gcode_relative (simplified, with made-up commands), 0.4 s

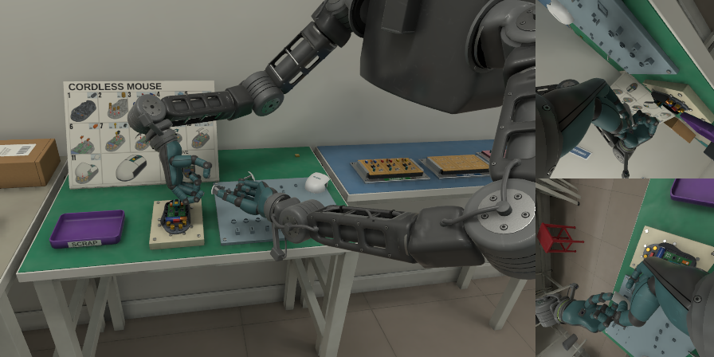R 478 -107 125, -75 63 -22, 40 17 -90, 17, tips 17 25 106, 17 70 108, 6 43 74, -10 41 66. L 456 -75 118, 76 -64 8, 59 74 33, 0, tips 15 -39 124, 16 -55 125, 6 -44 71, -10 -40 63. Base. Camera 710 619 587, -40 -77 -50, -90 44 5

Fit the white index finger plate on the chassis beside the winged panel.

T1 G91 G1 X-18.0 Y16.2 Z-5.8 A-1.3 B1.4 C0.5 S17.1
T2 G91 G1 X-0.2 Y-0.4 Z0.0
